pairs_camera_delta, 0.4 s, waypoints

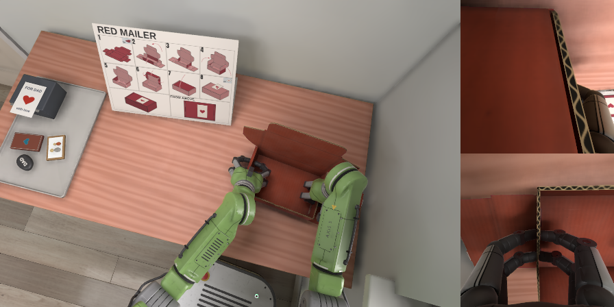R 274 141 960, 0 29 96, -94 -33 10, 0, tips 18 -5 138, 18 9 131, -18 7 130, -18 -7 130. L 70 38 994, 20 -41 89, -94 -35 5, 20, tips 18 15 127, 18 -20 129, -18 -11 127, -18 15 129. Base. Camera 981, 1 -29 -96

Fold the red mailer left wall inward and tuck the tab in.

R: position x=+0 y=-1 z=+1 rotation rx=+0.0 ry=-0.1 rz=+0.0 thumb thumb_x=+0 thumb_y=+10 thumb_z=-6 index index_x=+0 index_y=-9 index_z=-4 middle middle_x=+0 middle_y=-8 middle_z=-5 ring ring_x=+0 ring_y=+8 ring_z=-5 | L: position x=-2 y=+4 z=+13 rotation rx=+2.3 ry=+1.1 rz=+1.1 grip=+4 thumb thumb_x=+0 thumb_y=+3 thumb_z=+2 index index_x=+0 index_y=-2 index_z=-1 middle middle_x=+0 middle_y=-1 middle_z=+0 ring ring_x=+0 ring_y=-3 ring_z=-1 | base forward=+0 left=+0 turn_left=+0.0
